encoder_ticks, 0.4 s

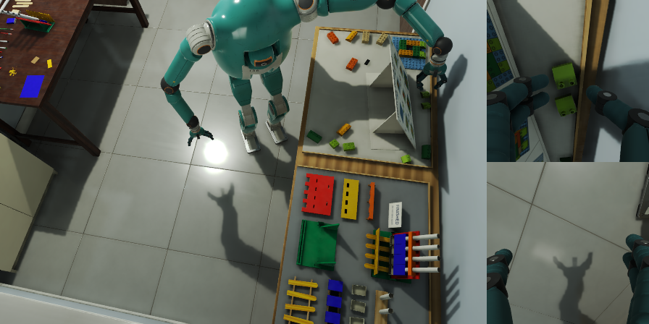R joints 8 44 -59 58 -150 17 131, 73 -418 340, 0 -1 -100, 1 100 -1, 126, tips 0 -75 146, 12 74 147, -12 74 147. L joints 91 94 -100 56 -59 60 35, 482 679 851, 15 5 -99, 51 85 12, 42, tips 0 30 145, 12 -29 147, -12 -29 147. Torso joints 427. Base. Camera 1200 -300 2304, -41 4 -91, 31 94 -10
2144,2545,1372,2711,347,2244,3542,126,0,-75,146,12,74,147,-12,74,147,3080,3115,905,2691,1372,2731,2445,42,0,30,145,12,-29,147,-12,-29,147,427,0,0,2048

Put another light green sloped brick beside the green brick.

2144,2545,1372,2711,347,2244,3542,126,0,-75,146,12,74,147,-12,74,147,3067,3107,906,2686,1380,2720,2444,43,0,31,145,12,-30,147,-12,-30,147,427,0,0,2048
